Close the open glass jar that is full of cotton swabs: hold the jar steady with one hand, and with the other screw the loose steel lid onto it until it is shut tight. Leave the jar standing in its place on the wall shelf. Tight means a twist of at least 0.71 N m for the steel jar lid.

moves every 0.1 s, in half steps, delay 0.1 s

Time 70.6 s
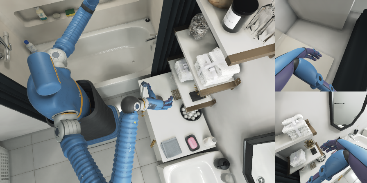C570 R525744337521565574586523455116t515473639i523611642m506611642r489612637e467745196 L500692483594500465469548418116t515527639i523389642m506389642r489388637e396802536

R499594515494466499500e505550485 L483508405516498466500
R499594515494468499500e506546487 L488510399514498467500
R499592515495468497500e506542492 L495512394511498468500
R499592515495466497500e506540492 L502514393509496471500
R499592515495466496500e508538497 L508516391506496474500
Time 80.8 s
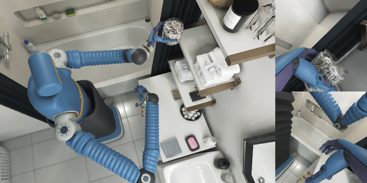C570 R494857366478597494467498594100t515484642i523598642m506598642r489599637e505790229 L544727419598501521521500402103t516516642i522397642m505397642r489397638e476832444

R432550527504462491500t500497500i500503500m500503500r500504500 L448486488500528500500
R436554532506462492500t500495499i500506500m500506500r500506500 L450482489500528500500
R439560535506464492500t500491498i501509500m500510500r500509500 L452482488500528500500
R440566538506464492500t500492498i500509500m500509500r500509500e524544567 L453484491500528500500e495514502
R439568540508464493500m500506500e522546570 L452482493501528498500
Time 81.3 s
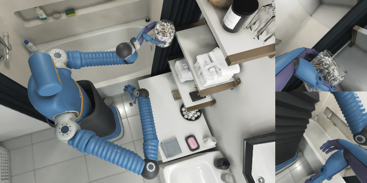C570 R478872373488599492437499577112t515478640i523605642m506605642r489606638e511798243 L531724414600500495495500400103t515516642i522397642m505397642r489396638e476835443

R439568540508464493500e519548571 L452482495501528498500
R441568540509464491500e516552574 L454484494500528500500
R444570542509464491500e512554577 L454482494500528500500e498500514
R448572544510464494500e509556579 L457482493500526500500e494490537
R453574548509464495500e506558580 L460484496500524500500e490488548
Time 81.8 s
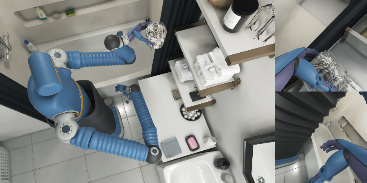C570 R463891384498600497414499552116t515473639i523611642m506611642r489612638e516810263 L519721410595500469469500405103t515516642i522397642m505397642r489396638e475836444

R455576552509466495500e501562582 L466486497500522500500e491492542
R460578556511466496500e495564584 L470488497500518500500e492496531
R464580558510466498500e491566584 L479490497500512500500e492496527
R467580560510468498500e485566583 L487490496500508500500e492496527
R466582561510468498500e480566584 Le493502519
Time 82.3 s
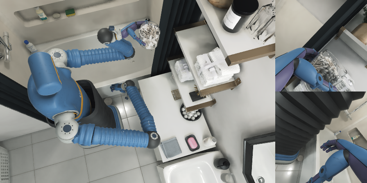C570 R452913399500600506402499521116t515473639i523611642m506611642r489612638e516826285 L511718408588500453453500412103t515516642i522397642m505397642r489396638e474831453

R469582561510468498500e476564584
R470582559510468498500e471562579
R472582558512470499500e467560578
R475582557512472499500e463560573 L496494498
R479586554509474500500e460560570
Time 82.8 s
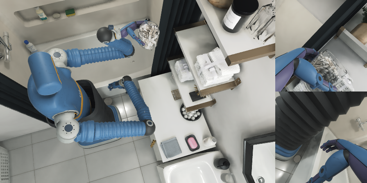C570 R444936416498599514400499491116t515473639i523611642m506611642r489612638e509843308 L511718408587500451451500413103t515516642i522397642m505397642r489396638e473830455

R482586551509476500500e456558565
R486586549509480500500e454558560
R491584547509482500500e451556556
R492586545506482501500e446556556
R494580541506484501500e446552554 Lt504458503m500515500
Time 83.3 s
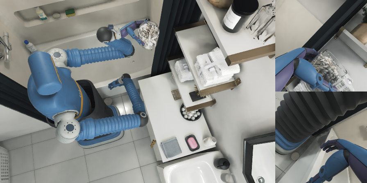C570 R440960430493598521405499470116t515473639i523611642m506611642r489612638e498858325 L511718408587500451451500413103t515516642i522397642m505397642r489396638e473831455

R493572539506486501500e441558540
R494558531507488499500e441562525
R494546522505490498500e444558515
R495530515503494499500e457542511
R498518510503498499500e470528508
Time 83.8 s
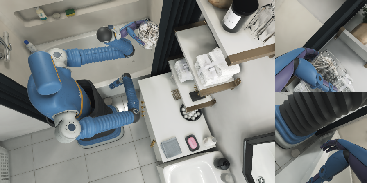C570 R438979441488596524410500457116t515473639i523611642m506611642r489612638e481875335 L511718408587500451451500413103t515516642i522397642m505397642r489397638e474830455

Re485514504
hold
R498496499500500500500
hold
hold
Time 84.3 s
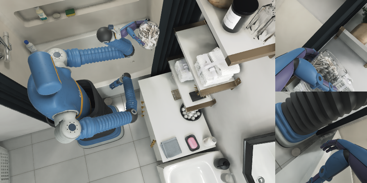C570 R438981442488596525410500457116t515473639i523611642m506611642r489612638e479877335 L511718408587500451451500413103t515516642i522397642m505397642r489397638e473831455

hold
R501496498 L498494495
R502496496 L498494490
hold
hold
L497496496t502459503i500529500
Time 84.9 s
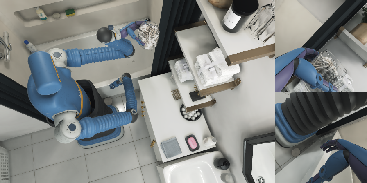C570 R438981442488596525410500457116t515473639i523611642m506611642r489612638e479877334 L511718407587500451451500413103t515516642i522397642m505397642r489397638e474830455

hold
hold
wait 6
Lt505459503i499528500
hold
hold
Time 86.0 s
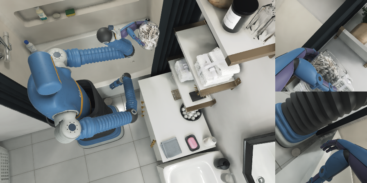C570 R438981442488596525410500457116t515473639i523611642m506611642r489612638e479877334 L511718407587500451451500413103t515516642i523398642m505397642r489397638e474830455

hold
hold
hold
hold
hold
hold
hold
hold
Lt502459503
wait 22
Lt504460503i499529500
hold
hold
hold
hold
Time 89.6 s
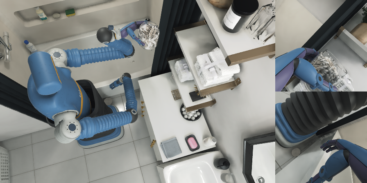C570 R438981442488596525410500457116t515473639i523611642m506611642r489612638e479877334 L511718407587500451451500413103t515516642i522398642m505397642r489397638e474830455

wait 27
Lt502460504
hold
hold
hold
hold
Lt505460504
hold
hold
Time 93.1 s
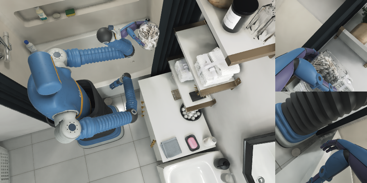C570 R438981442488596525410500457116t515473639i523611642m506611642r489612638e479877334 L511718407587500451451500413103t514517642i522399643m505398643r489397638e474830455

hold
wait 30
R499498497
R499504497e489522495 L497502496e502520481
R498512499e479544488 L497512496e508538460
R497524496e476558486 L501522494e509548453
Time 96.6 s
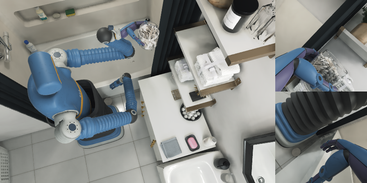C570 R438982442488596525410500457116t515473639i523611642m506611642r489612638e478878334 L511719407587500451451500413103t515517642i522399643m505398643r489397638e474831453

R499528497e479562488 L500526496e510552456
R499538497e478568490 L499536497e509558458
R498546499e478572494 L499544497500500500500e507568457
R498548499e478570496 L499546497e505568456
R498544499e481562498 L497544496e505564462
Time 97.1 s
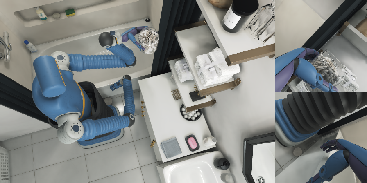C570 R438994441488596524410499457116t515473639i523611642m506611642r489612638e473895330 L511731407587500451451500413103t515517642i522399643m505398643r489397638e477845441

R498536499e490554498 L496536494e507552472
R496536498e493552497 L497532496e509546477
R498538499e492554498 L499536497e507550477
R498540499e490556498 L500540496e505554476
R498536499e492554498 L500536496e507550477
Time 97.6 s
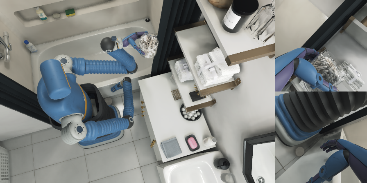C570 R438999441488596524410500457116t515473639i523611642m506611642r489612638e470911329 L511743407587500451451500413103t515517642i522399643m505398643r489397638e479859433

R498538499500500500500e492554498 L497536496e507548477
R498538499e494554499 L497536496e508548479
R498540499e494556499 L499540497e509550477
R498540499e495556497 L499540497500500500500e508552475
R499540497e495554497 L500538496e509548477
